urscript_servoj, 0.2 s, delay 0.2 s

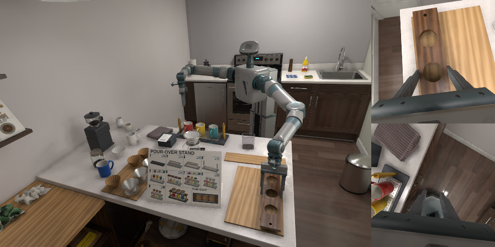R joints 99 45 -92 103 -83 92 86, 602 -247 200, 0 0 -100, -46 -89 0, 44. L joints 70 75 -83 53 84 -59 -152, 560 867 29, 24 25 -94, 73 -69 0, 87. Torso joints 789. Base. Camera 1239 1510 923, -30 -84 -45, -92 38 -10
servoj([1.7244, 0.7823, -1.6105, 1.8027, -1.4523, 1.6106, 1.5033]) # right
rq_move(167) # right
servoj([1.2252, 1.3127, -1.4565, 0.9310, 1.4705, -1.0221, -2.6587]) # left
rq_move(81) # left
set_torso([0.789])
set_base([0.000, 0.000, 0.0000])

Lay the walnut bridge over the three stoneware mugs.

servoj([1.7244, 0.7846, -1.6103, 1.8046, -1.4524, 1.6100, 1.5029]) # right
servoj([1.3241, 1.3668, -1.4223, 1.0725, 1.3802, -1.1681, -2.5506]) # left
rq_move(101) # left
set_base([0.000, 0.000, 0.0003])
